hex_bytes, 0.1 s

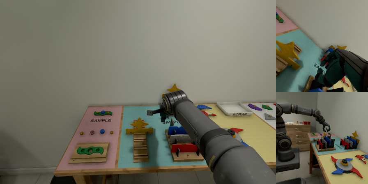R 112 395 442, 0 100 9, 8 -9 99, 2, tips 14 28 90, 15 50 92, 5 36 62. Base. Camera 528, 0 50 87, 100 0 0

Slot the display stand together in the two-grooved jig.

8F5822812800800800F93800800800800800800800800800800800800
